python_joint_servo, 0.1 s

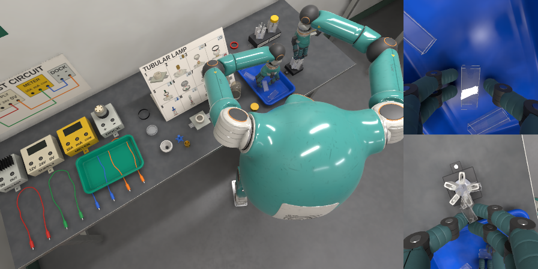R joints 85 39 -64 80 -101 99 42, 524 -122 133, 0 -11 -99, -96 -27 3, 1, tips 0 -11 145, 12 10 147, -12 4 145. L joints 75 28 -69 88 -110 88 -12, 443 16 20, 0 0 -100, 8 -100 0, 31, tips 0 25 145, 12 -24 147, -12 -24 146. Torso joints 479. Base. Camera -281 307 1074, 39 4 -92, -1 -100 -5
right.servo_j([1.486, 0.676, -1.125, 1.399, -1.758, 1.722, 0.726])
right.gripper.move(0.001)
right.move_thumb(0.000, -0.011, 0.145)
right.move_index(0.012, 0.010, 0.147)
right.move_middle(-0.012, 0.004, 0.145)
left.servo_j([1.308, 0.489, -1.207, 1.544, -1.922, 1.536, -0.209])
left.gripper.move(0.031)
left.move_thumb(0.000, 0.025, 0.145)
left.move_index(0.012, -0.024, 0.147)
left.move_middle(-0.012, -0.024, 0.146)
torso.move(0.479)
base.move(0.000, 0.000, 0.000)

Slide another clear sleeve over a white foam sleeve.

right.servo_j([1.480, 0.678, -1.120, 1.392, -1.750, 1.717, 0.714])
right.gripper.move(0.000)
right.move_thumb(0.000, -0.007, 0.144)
right.move_index(0.012, 0.002, 0.144)
right.move_middle(-0.012, 0.004, 0.146)
left.servo_j([1.308, 0.488, -1.208, 1.543, -1.922, 1.536, -0.209])
left.gripper.move(0.022)
left.move_thumb(0.000, 0.020, 0.145)
left.move_index(0.012, -0.019, 0.147)
left.move_middle(-0.012, -0.020, 0.147)
